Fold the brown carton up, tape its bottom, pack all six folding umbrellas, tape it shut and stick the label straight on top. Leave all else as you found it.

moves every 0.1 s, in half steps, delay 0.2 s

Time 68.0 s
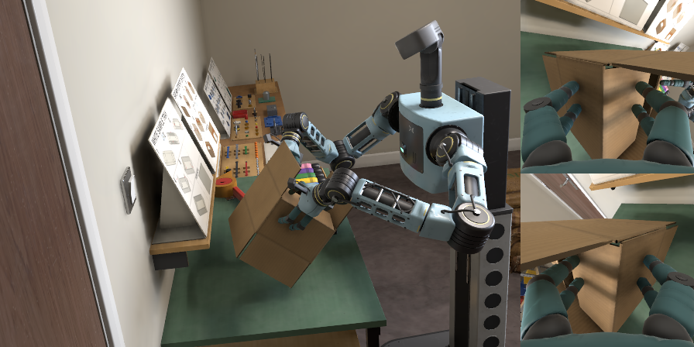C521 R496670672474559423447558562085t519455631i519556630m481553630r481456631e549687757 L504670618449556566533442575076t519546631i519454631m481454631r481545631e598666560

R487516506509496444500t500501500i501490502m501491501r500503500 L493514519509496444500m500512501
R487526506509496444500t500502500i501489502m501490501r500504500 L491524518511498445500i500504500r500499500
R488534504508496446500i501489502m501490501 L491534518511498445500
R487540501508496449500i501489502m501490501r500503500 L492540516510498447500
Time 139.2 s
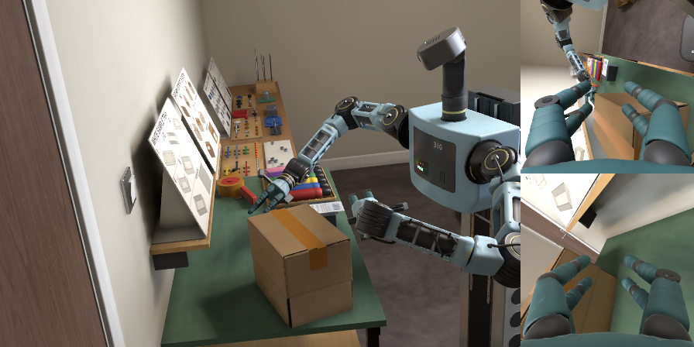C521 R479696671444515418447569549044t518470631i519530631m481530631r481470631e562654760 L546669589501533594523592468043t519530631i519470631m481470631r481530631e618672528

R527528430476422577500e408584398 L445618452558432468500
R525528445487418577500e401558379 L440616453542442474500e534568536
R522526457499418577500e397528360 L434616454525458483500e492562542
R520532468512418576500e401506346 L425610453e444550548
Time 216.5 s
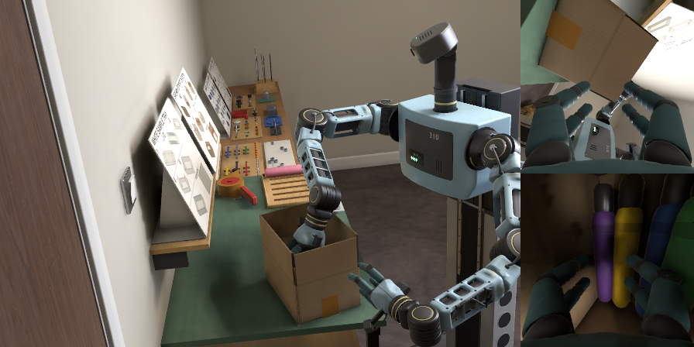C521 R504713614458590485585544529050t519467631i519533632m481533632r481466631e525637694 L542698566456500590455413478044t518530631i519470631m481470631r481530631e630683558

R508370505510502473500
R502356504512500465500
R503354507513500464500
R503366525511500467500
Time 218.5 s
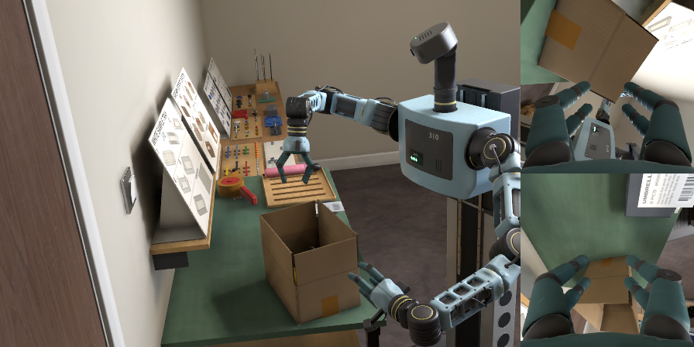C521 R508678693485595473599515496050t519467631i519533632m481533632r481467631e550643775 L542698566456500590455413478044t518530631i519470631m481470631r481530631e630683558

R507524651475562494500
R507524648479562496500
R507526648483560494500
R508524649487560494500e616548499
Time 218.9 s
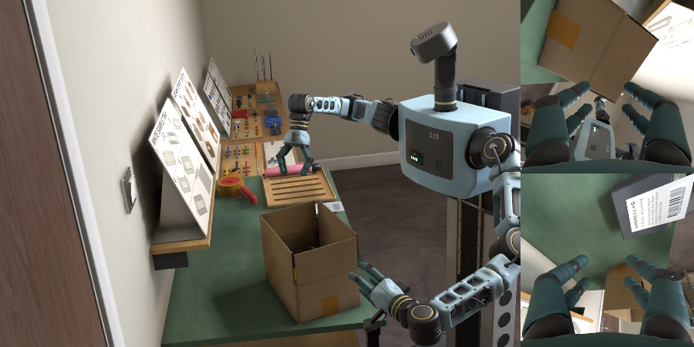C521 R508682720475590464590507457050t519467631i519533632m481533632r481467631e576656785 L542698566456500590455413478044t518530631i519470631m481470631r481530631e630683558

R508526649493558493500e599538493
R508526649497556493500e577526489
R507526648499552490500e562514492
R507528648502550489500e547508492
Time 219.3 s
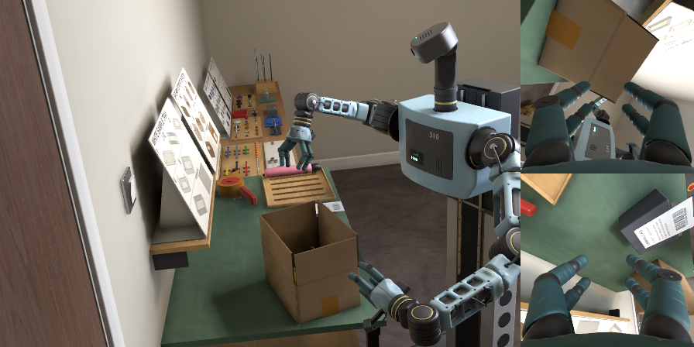C521 R509685741468589467575502434050t519467631i519533632m481533632r481467631e594664784 L542698566456500590455413478044t518530631i519470631m481470631r481530631e629683558

R507528648502550489500e535502493
R507530648503548488500e525496497
R507530648504546486500e512492500
R505530647504544486500e501488503
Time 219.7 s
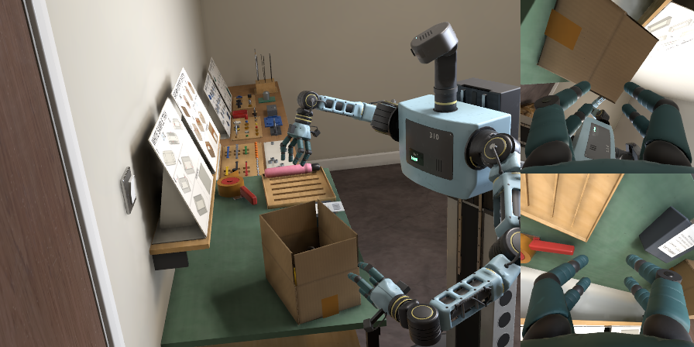C521 R510690768466591477551497414050t519467631i519533632m481533632r481467631e601665783 L542698566456500590455413478044t518530631i519470631m481470631r481530631e629683558

R505532647507544485500e491482506
R505534647508542484500e483480508
R506536645509542482500e475476510
R504536644512540481500e463478510
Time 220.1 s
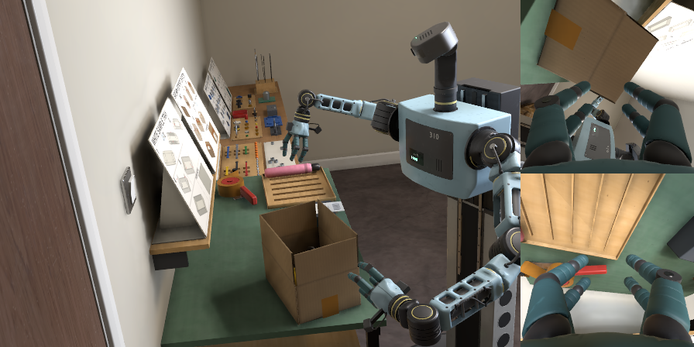C521 R510695789469594485532495405050t519467631i519533632m481533632r481467631e600662784 L542698567456500590455413478044t518530631i519470631m481470631r481530631e629683558

R505538642517540480500e453474511
R504542641526536474500e439466511
R503548639533530469500e429464508
R503560631542518467500e421468505
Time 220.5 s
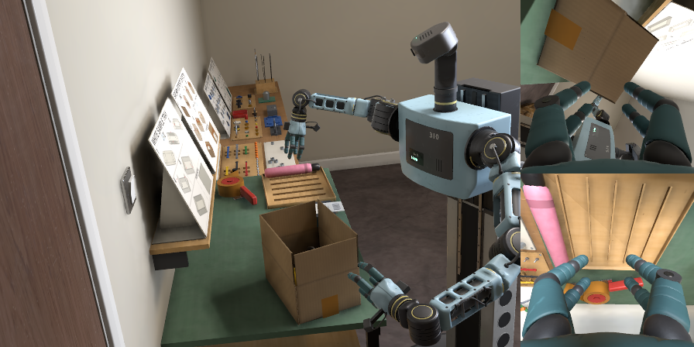C521 R511702813479598497510499401050t519467631i519533632m481533632r481467631e593658786 L542698567456500590455413478044t518530631i519470631m481470631r481530631e629683558

R503568615546506468500
R506552581536498476500
hold
R506506518
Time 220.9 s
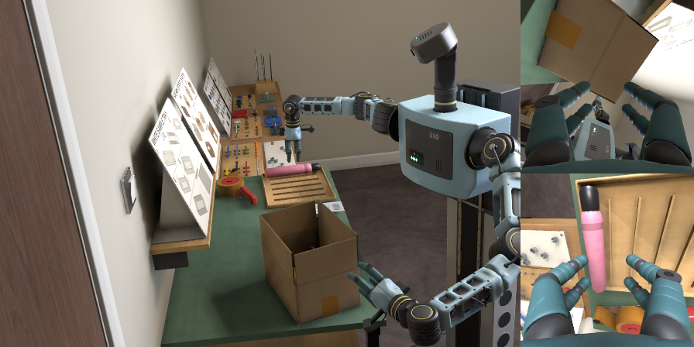C521 R511712832497598518506519402050t519467631i519533632m481533632r481467631e580654786 L542698567456500590455413478044t518530631i519470631m481470631r481530631e630683558

hold
hold
hold
R495524504
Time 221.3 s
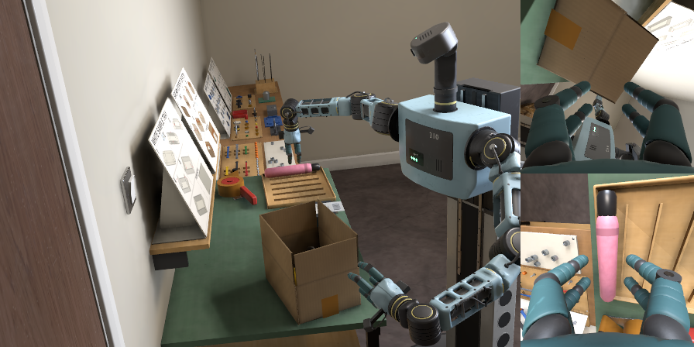C521 R511713835498597523507523403050t519467631i519533632m481533632r481467631e579653786 L542698567456500590455413478044t518530631i519470631m481470631r481530631e630683558

R491546506
R489558510
R492552509502502501500
R496544510
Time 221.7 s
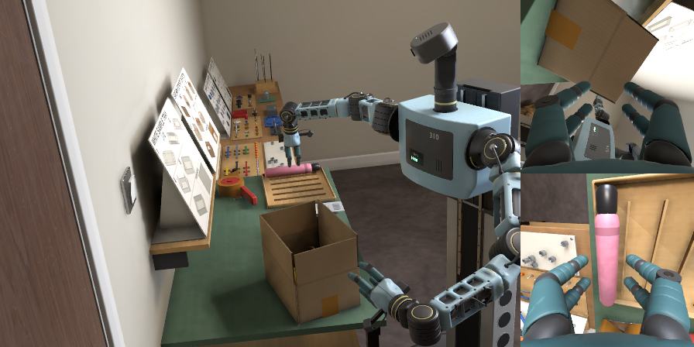C521 R510719836499597523507523403050t519467631i519533632m481533632r481467631e576654785 L542698567456500590455413478044t518530631i519470631m481470631r481530631e630683558

R500536507
R501524506
hold
hold
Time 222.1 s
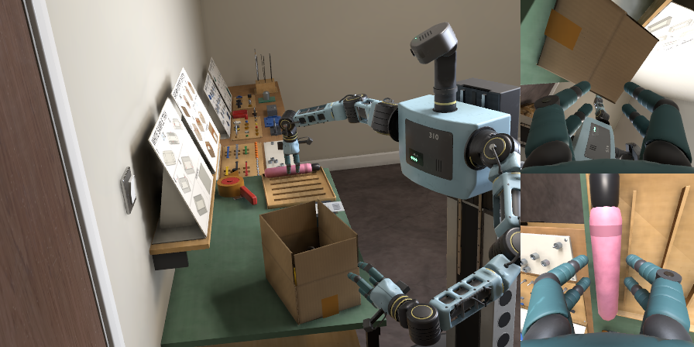C521 R509726837499597523506523403050t519467631i519533632m481533632r481467631e573655785 L542698567456500590455413478044t518530631i519470631m481470631r481530631e630683558

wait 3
Rt500506500i500494500m500494500r500506500
Rt500502499i500496499m500496499r500504499
Rt500510498i500485497m500485497r500515497
Rt500505500i500494500m500494500r500505500
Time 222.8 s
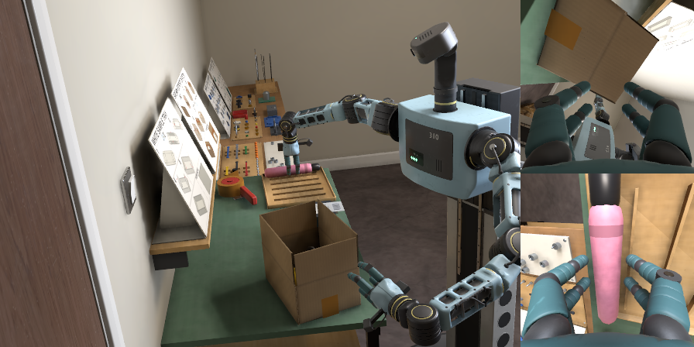C521 R509726837499597523506524403043t519470631i519530631m481530631r481470631e573655785 L542698567456500590455413478044t518530631i519470631m481470631r481530631e630683558

Ri500496500m500496500r500504500
Rt500503500i500494499m500493499r500507499
Rt500512496i500480493m500480493r500521493
Rt500520493i500469487m500469487r500532487
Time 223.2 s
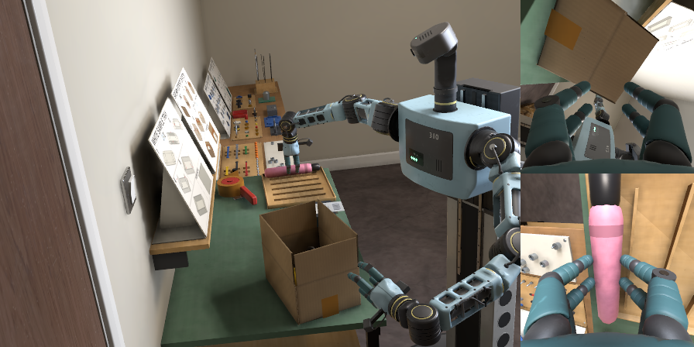C521 R509726837499597524506524403031t519475630i519523630m481523630r481476631e573655785 L542698567456500590455413478044t518530631i519470631m481470631r481530631e630683558

Ri500472487m500471487r500530487
Rt500513496i500479492m500478492r500523492
Rt500508498i500485495m500485495r500516495
Rt500504499i500492498m500492498r500510497
R503496499t500502500i500496499m500495499r500507498
R503476499e506502501
R503456499e510498504
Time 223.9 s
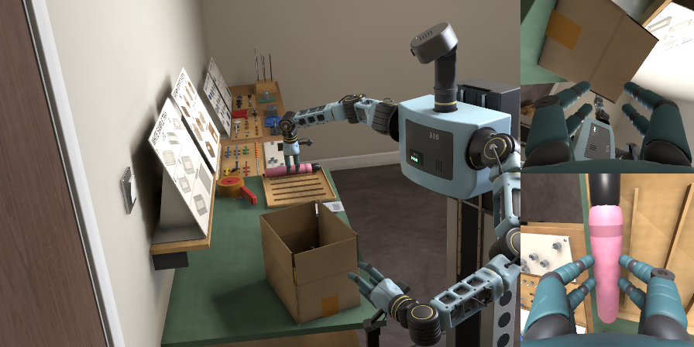C521 R509726837499597524506524403032t519475630i519523631m481523631r481476631e573655785 L542698567456500590455413478044t518530631i519470631m481470631r481530631e630683558

R503456499t500504499i500493498m500492498r500508498e507496504
R503472499t500504499i500493498m500493498r500506499e501498503
R503488499t500505499i500493498m500493498r500506499
Rt500500501i500500501m500500501r500500501
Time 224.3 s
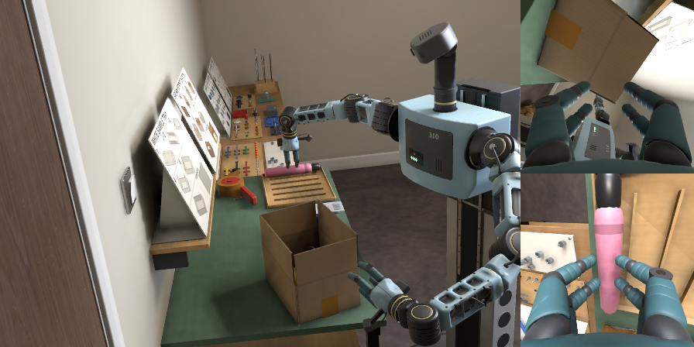C521 R509720837499597523506523403021t519479629i519516629m481516629r481484629e575654785 L542698567456500590455413478044t518530631i519470631m481470631r481530631e630683558

Rt500498502i500507503m500507503r500494503
hold
hold
Rt500492500i500510500m500510500r500489500
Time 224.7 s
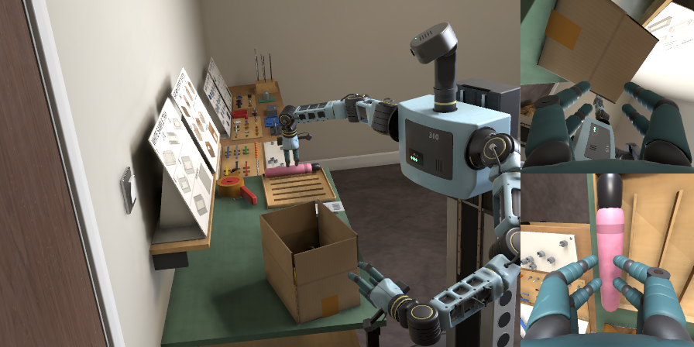C521 R509720837499597523506524403023t519479631i519519630m481519631r481482631e575654785 L542698567456500590455413478044t518530631i519470631m481470631r481530631e630683558

Rt500485500i500516500m500516500r500484500
hold
Rr500491500
hold
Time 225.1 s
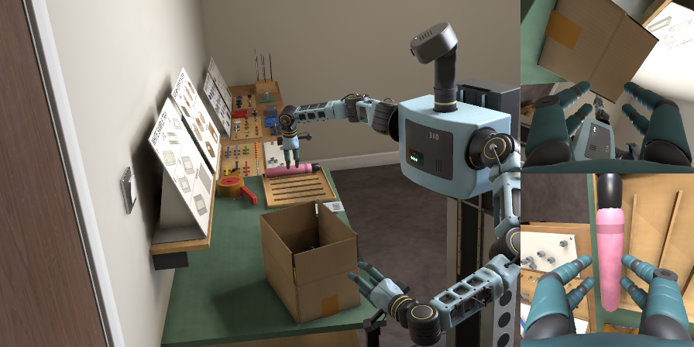C521 R509720837499597523506524403052t519465631i519534631m481533631r481467631e575654785 L542698567456500590455413478044t518530631i519470631m481470631r481530631e630683558

hold
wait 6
R503500499496500500500
R503506502484500499500
R503514502473498497500
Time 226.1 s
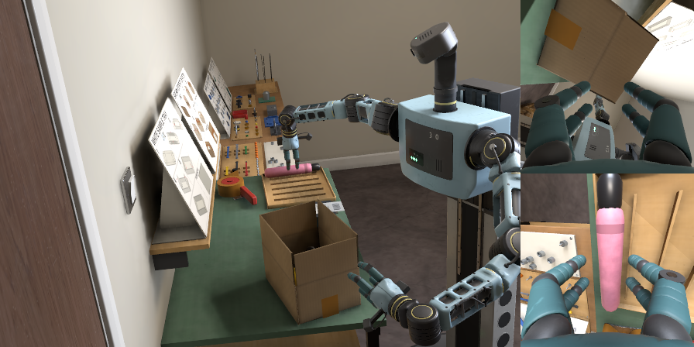C521 R509720837499597523506523403055t519464631i519536631m481536631r481464631e574654785 L542698567456500590455413478044t518530631i519470631m481470631r481530631e630683558

R502520504472498499500
R501522506479498499500
R501524506
R502520504
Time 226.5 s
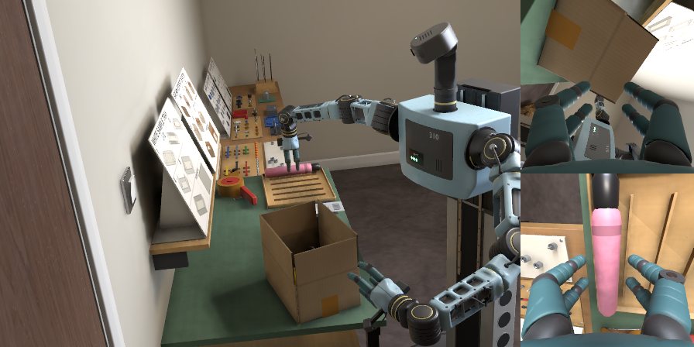C521 R509724837500600509507509401056t519464631i519536631m481536631r481464631e566654783 L542698567456500590455413478044t518530631i519470631m481470631r481530631e630683558

R503514502
hold
hold
hold
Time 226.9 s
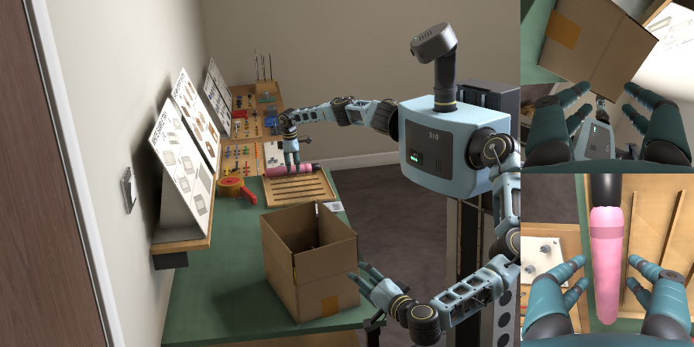C521 R509727838500600507507507401056t519464631i519536631m481536631r481464631e562655781 L542698567456500590455413478044t518530631i519470631m481470631r481530631e630683558

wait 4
R504496498
hold
hold
R503498499499500502500
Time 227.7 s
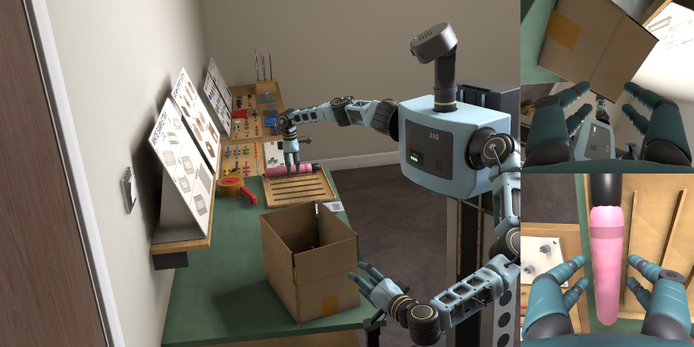C521 R509727838500600508507508401056t519464631i519536631m481536631r481464631e563655781 L542698567456500590455413478044t518530631i519470631m481470631r481530631e630683558

R503498499
hold
Rt500508500i500492500m500492500r500508500
Rt500512500i500488500m500488500r500512500
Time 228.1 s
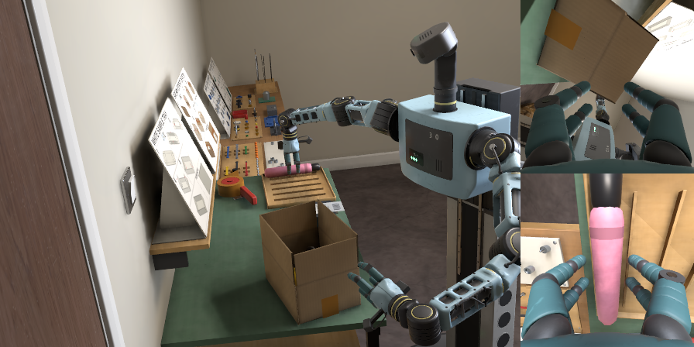C521 R509727838499600507507507401055t519464631i519536631m481536631r481465631e563655781 L542698567456500590455413478044t518530631i519470631m481470631r481530631e630683558

Rt500512500i500488500m500488500r500512500
Rt500502500i500498500m500497500r500503500
Rt500507498i500489497m500489497r500511497
Rt500516495i500477492m500477492r500523492
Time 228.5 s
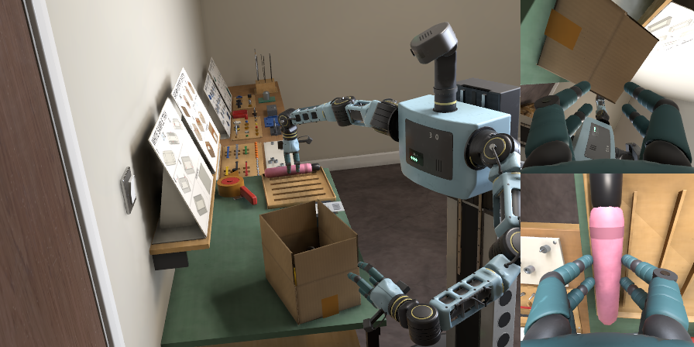C521 R510727838499600507507507401036t519474631i519526631m481526631r481474631e563655781 L542698567456500590455413478044t518530631i519470631m481470631r481530631e630683558

Rt500523491i500467486m500467485r500533485
Rt500521492
Rt500519493i500470487m500470487r500530487
Rr500529487
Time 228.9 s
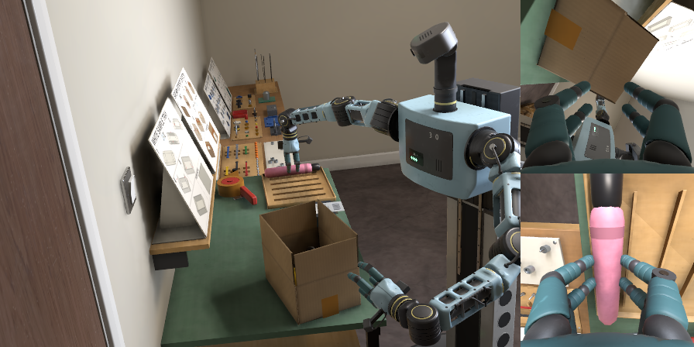C521 R509727838499600507507507401030t519477630i519524630m481524631r481477630e563655781 L542698567456500590455413478044t518530631i519470631m481470631r481530631e630683558

Ri500471488r500528488
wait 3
R501492498
R501474498
R500452496
R499430490
R500422486t500517494m500471488
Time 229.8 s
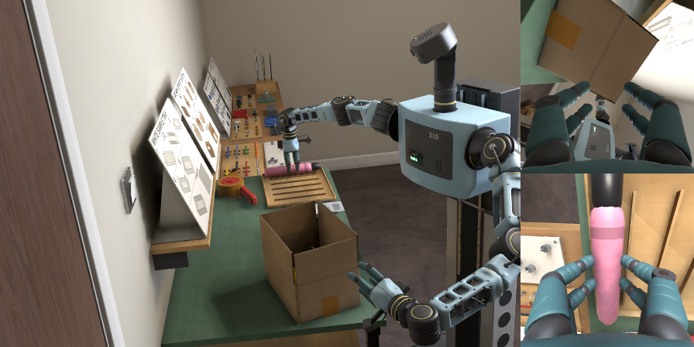C521 R509724838499600507507507401031t519477630i519524630m481524631r481477630e564654782 L542698567456500590455413478044t518530631i519470631m481470631r481530631e630683558

R499442487
R500468493
hold
hold
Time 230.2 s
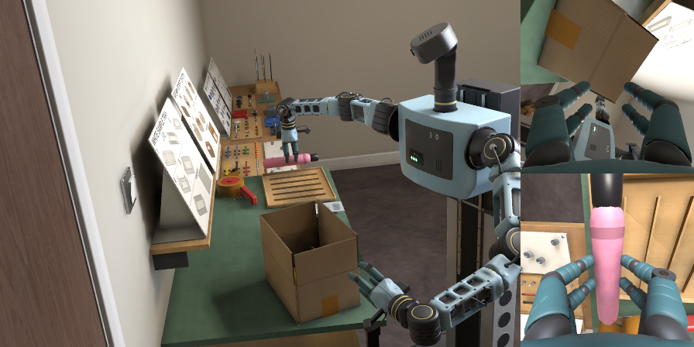C521 R509714836499600507507507401031t519477630i519524630m481524631r481477630e568652783 L542698567456500590455413478044t518530631i519470631m481470631r481530631e630683558

hold
R499470464
R497444430e553506514
R495426398e563506516
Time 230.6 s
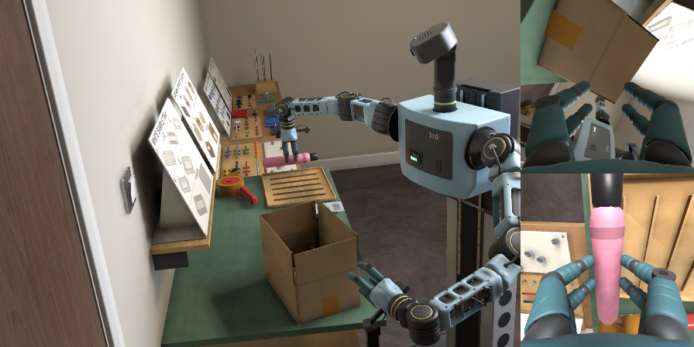C521 R508714835499600507507507400031t519477630i519524630m481524631r481477630e569652784 L542698567456500590455413478044t518530631i519470631m481470631r481530631e630683558

R498424383e557512510
R498432371498494503500
R498440367497484508500
R502446365496472514500
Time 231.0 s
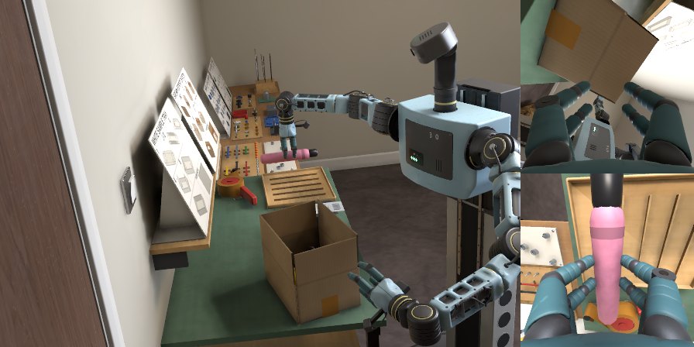C521 R507702817498600508508508401031t519477630i519524630m481524631r481477630e579653786 L542698567456500590455413478044t518530631i519470631m481470631r481530631e630683558

R503448363494462520500e547518501
R504450361491458522500e546524498
R504454361487458525500e535526496
R504458361486458522500e524522496
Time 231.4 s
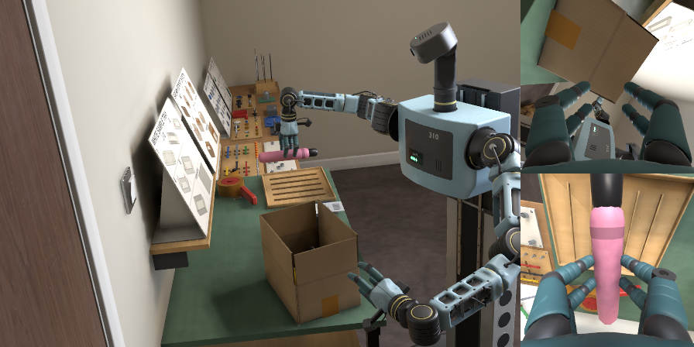C521 R506693793486599504527508404031t519477630i519524630m481524631r481477630e588656786 L542698567456500590455413478044t518530631i519470631m481470631r481530631e630683558

R503460360485458521500e512520496
R503460360484456518500e502516497
R503462360485456517500e492512497
R503462360486456515500e478508498
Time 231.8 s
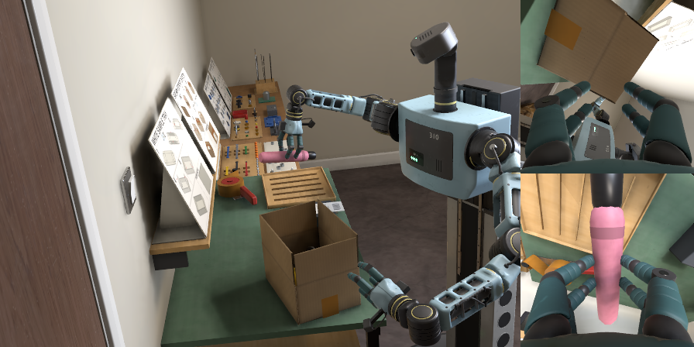C521 R506687773476597494545506411031t519477630i519524630m481524631r481477630e591659786 L542698567456500590455413478044t518530631i519470631m481470631r481530631e630683558

R502464357487454513500e469502500
R502466357487454509500e457496501
R502468357489452507500e443488500
R504468358490450505500e431482497
